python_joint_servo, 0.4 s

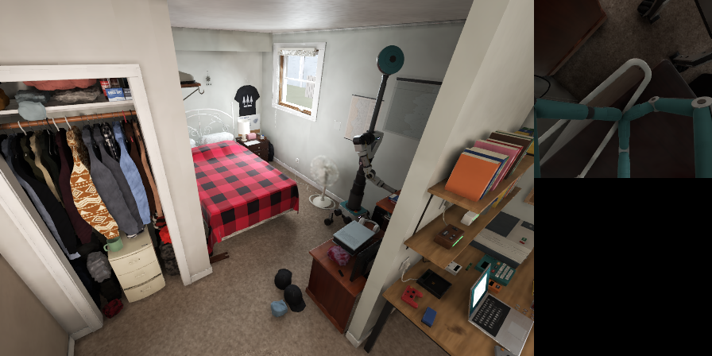R joints 22 -10 -30 48 4 -72 -85, 502 -4 8, -1 3 -100, -42 91 3, 0, tips 0 -8 164, 4 4 167, -4 4 166. Torso joints 451. Base. Camera 1546 -2057 1580, -77 40 -50, 45 89 2
arm.servo_j([0.388, -0.175, -0.522, 0.838, 0.079, -1.251, -1.485])
arm.gripper.move(0.000)
arm.move_thumb(0.000, -0.008, 0.164)
arm.move_index(0.004, 0.004, 0.167)
arm.move_middle(-0.004, 0.004, 0.166)
torso.move(0.451)
base.move(0.000, 0.000, 0.000)

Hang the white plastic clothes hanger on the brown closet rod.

arm.servo_j([0.302, -0.183, -0.388, 1.256, 0.110, -1.595, -1.480])
arm.gripper.move(0.017)
arm.move_thumb(0.000, 0.008, 0.153)
arm.move_index(-0.017, -0.010, 0.150)
arm.move_middle(0.016, -0.009, 0.150)
